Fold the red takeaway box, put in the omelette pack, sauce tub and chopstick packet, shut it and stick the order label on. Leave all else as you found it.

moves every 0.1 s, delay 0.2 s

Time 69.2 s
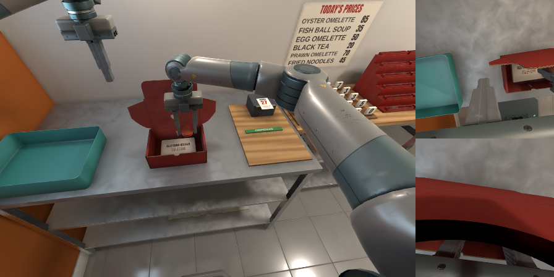C545 R479625383500600500599500512053e558556350 L418571390500600500599500512000e383520313 E493546

R501513499
R501528499
R501540499
R501540499
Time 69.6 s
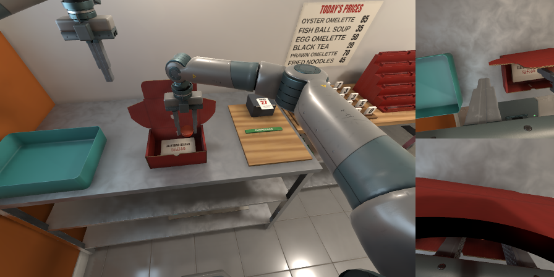C545 R478626383500600500599500512053e557556350 L418571390500600500599500512000e383520314 E493546

R501531499
R501521498500500500515
R500510499
hold
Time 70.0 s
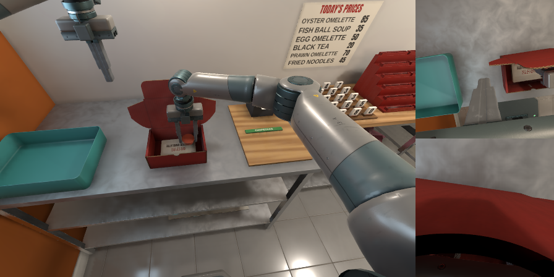C545 R479639383500600500599500512053e557564349 L418571390500600500599500512000e383520313 E493546

hold
R501499499
hold
hold
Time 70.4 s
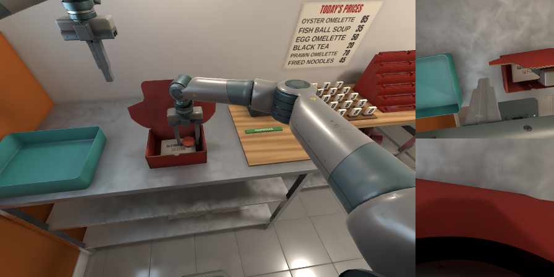C545 R478642383500600500599500512068e556565349 L418571390500600500599500512000e383520314 E493546

R501482499
R501465499
R503452499
R507452497
R519460496
R532471494500501500500
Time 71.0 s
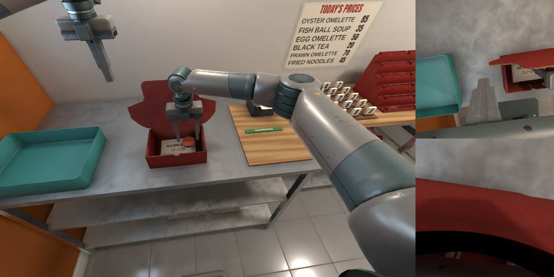C545 R479633383500600500599500512068e557560350 L418571390500600500599500512000e383520313 E493546

R544484493500508500500
R549493493500515500474
R551498492499521500500
R550499492499523500500
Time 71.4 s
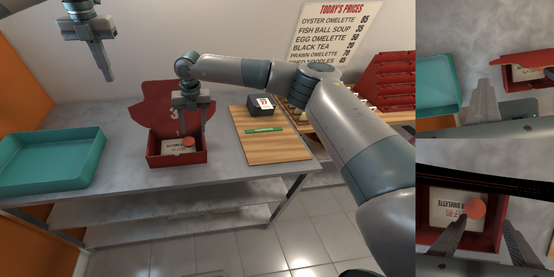C545 R487622382500600501600500510068e567554350 L418571390500600500599500512000e383520314 E493546

R550499491499524500500
R550499492500524500500
R551500494500524500500
R550501499500524500500
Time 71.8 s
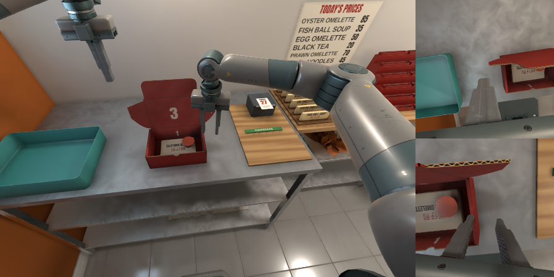C545 R504622379500600500599500484042e583554347 L418571390500600500599500512000e383520314 E493546

R548502507499524500500
R546503515499523500500
R544505521499523499500
R543506524500524499500
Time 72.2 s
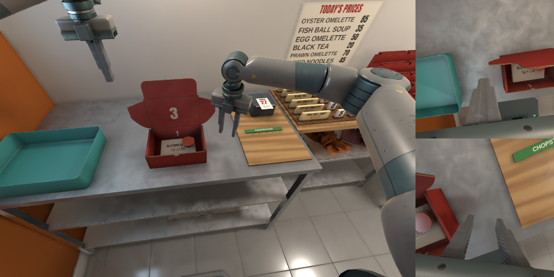C545 R521623379499600500590501456042e599555342 L418571390500600500599500512000e382520314 E493546

R542506526500524499500
R542506526501524500500
R541505526501524500500
R542505526501524500500
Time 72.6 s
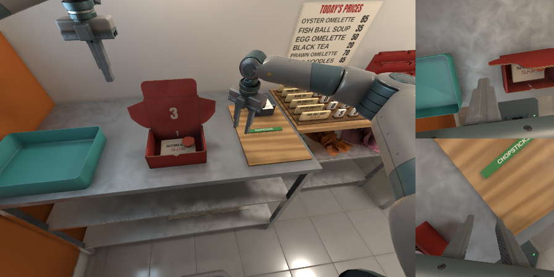C545 R536625387500600500574500433042e606556338 L418571390500600500599500512000e382520314 E493546

R541505527500524500500e507499496
R541506527500523500500e505499497
R541506527500523499500e502502498
R540507526501524499500e499504501
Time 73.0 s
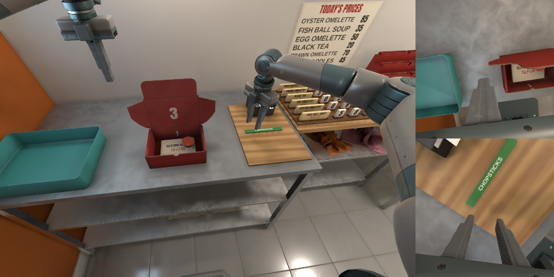C545 R550627396499600500552500414042e611557336 L418571390500600500599500512000e382520314 E493546

R534510521501524499500
R526513516501523500500
R515510508500515500500
R507506503500508500500
